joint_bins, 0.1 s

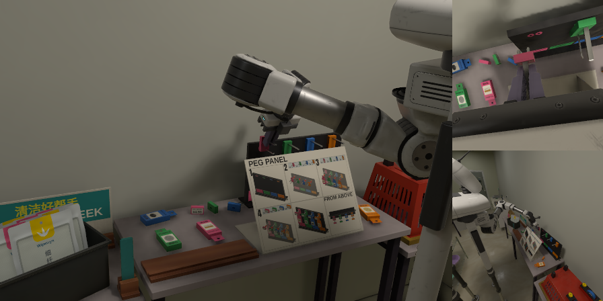R joints -46 108 95 120 104 62 -65, 749 -135 245, 47 -14 -87, -29 -96 0, 7. Torso joints 630. Base. Camera -145 892 702, 68 -65 -34, -68 -73 4

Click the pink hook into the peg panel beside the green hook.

134 124 133 124 133 127 125 0 128 128 128 128
